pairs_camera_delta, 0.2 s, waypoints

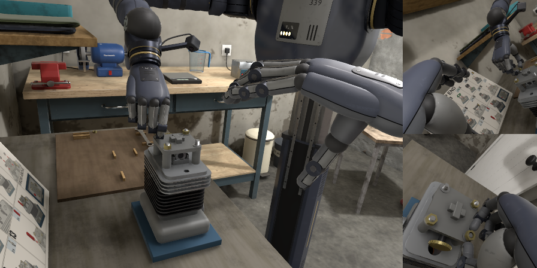R -88 4 597, -7 92 37, 28 38 -88, 8, tips 17 31 107, 18 64 108, 7 43 74, -10 40 66, -21 39 59. L 82 1 343, -57 53 63, 55 81 -18, 96, tips 15 12 123, 21 -106 124, 4 -107 125, -13 -107 121, -28 -103 103. Base. Camera 1286, 7 -93 -36

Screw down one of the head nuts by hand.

R: position x=+1 y=+1 z=-2 rotation rx=+0.7 ry=-15.3 rz=-6.2 grip=-2 thumb thumb_x=+0 thumb_y=+2 thumb_z=+0 index index_x=+0 index_y=-2 index_z=+0 middle middle_x=+0 middle_y=+0 middle_z=+0 ring ring_x=+0 ring_y=-1 ring_z=+0 little little_x=+0 little_y=+0 little_z=+0 | L: position x=+0 y=+0 z=+0 thumb thumb_x=+0 thumb_y=-1 thumb_z=+1 index index_x=+0 index_y=+0 index_z=+0 middle middle_x=+0 middle_y=+1 middle_z=+0 little little_x=+0 little_y=-2 little_z=+0 | base forward=+0 left=+0 turn_left=+0.0
